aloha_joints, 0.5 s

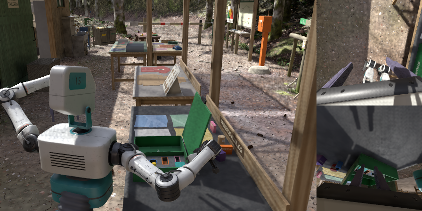R joints 88 137 -79 111 -46 81 -66, 226 -495 124, 50 45 -74, -66 75 0, 36. L joints 150 50 -119 101 -51 103 -105, 379 271 258, 0 0 -100, 50 -87 0, 128. Torso joints 233. Base. Camera -1057 -645 903, 92 22 -33, 24 -97 1
[2.617, 0.867, -2.078, 1.758, -0.895, 1.796, -1.825, 1.00, 1.533, 2.389, -1.373, 1.943, -0.809, 1.421, -1.160, 0.28, 0.233, 0.000, 0.000, 0.000]

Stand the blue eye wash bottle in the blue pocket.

[2.617, 0.867, -2.078, 1.758, -0.895, 1.796, -1.825, 1.00, 1.566, 2.162, -1.487, 1.471, -0.759, 1.474, -1.367, 0.28, 0.233, 0.000, 0.000, 0.000]
